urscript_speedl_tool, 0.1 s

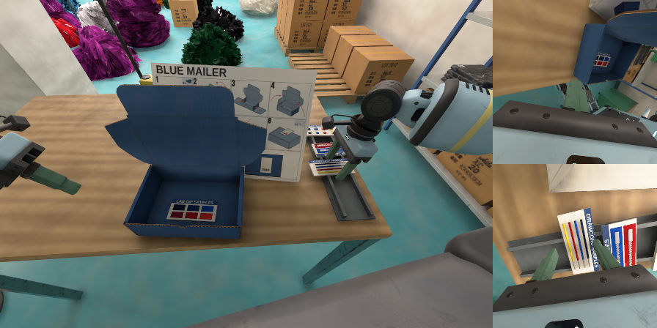R 260 428 355, -13 99 -3, -10 1 100, 67. L -361 332 216, 56 83 -2, 83 -56 -2, 0. Base. Head -13 50. Camera 472, 0 77 64, 100 0 0

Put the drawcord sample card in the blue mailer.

speedl(in_tool([-0.003, -0.030, 0.027, 0.00, 0.00, 0.00]), a=5) # right
rq_move(99) # right
speedl(in_tool([0.000, 0.000, 0.000, 0.00, 0.00, 0.00]), a=5) # left
rq_move(255) # left
set_base([0.000, 0.000, 0.00])
set_head([0.00, 0.00])
